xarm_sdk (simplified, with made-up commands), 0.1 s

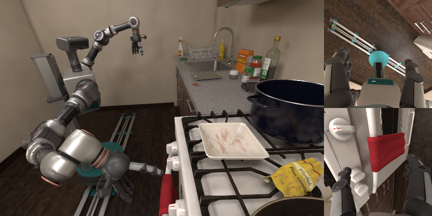R 124 -899 839, 57 -36 -74, -63 39 -68, 126, tips 0 -76 145, 23 74 147, 0 74 147, -23 73 147. L 555 61 1124, 0 0 -100, 0 -100 0, 126, tips 0 76 145, 23 -74 147, 0 -74 147, -23 -74 147. Base. Camera 43 -1215 1282, 43 77 -47, 86 -51 -7
right.set_servo_cartesian([123.8, -898.9, 838.8, -137.5, -0.1, -121.9])
right.set_gripper_position(850)
right.move_thumb(0.0, -75.8, 144.7)
right.move_index(23.0, 74.2, 146.7)
right.move_middle(0.0, 73.9, 146.5)
right.move_ring(-23.0, 73.4, 146.8)
left.set_servo_cartesian([555.3, 60.7, 1124.4, 180.0, 0.0, 0.0])
left.set_gripper_position(850)
left.move_thumb(0.0, 75.7, 144.9)
left.move_index(23.0, -74.0, 146.6)
left.move_middle(0.0, -74.0, 146.6)
left.move_ring(-23.0, -74.0, 146.6)
base.move(0.0, 0.0, 0.0)

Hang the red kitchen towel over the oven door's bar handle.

right.set_servo_cartesian([94.4, -876.3, 860.8, -138.0, 0.0, -121.4])
right.set_gripper_position(846)
right.move_thumb(0.0, -75.6, 144.8)
right.move_index(23.0, 74.8, 145.9)
right.move_middle(0.0, 73.9, 146.4)
right.move_ring(-23.0, 73.7, 146.7)
left.set_servo_cartesian([555.4, 60.5, 1124.4, 180.0, 0.0, 0.0])
base.move(0.0, 0.1, 0.0)
